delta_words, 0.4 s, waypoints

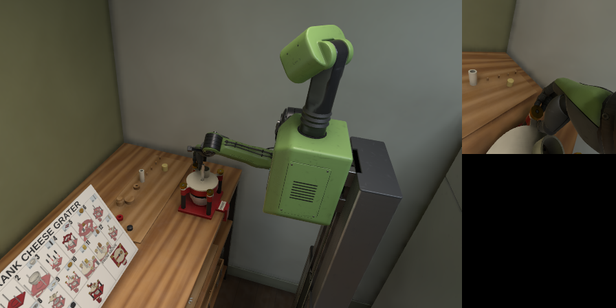R -74 853 1159, -15 99 2, -17 -5 98, 22, tips 4 33 122, 24 71 126, 6 67 126, -10 40 66. Base. Camera 1849, 5 56 83, 100 -9 0

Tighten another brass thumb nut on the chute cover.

R left 5 near 1 tipaway 2 ccw 5 tipright 3 close 15t510504503i500499500m500499500r500500500 B500500500
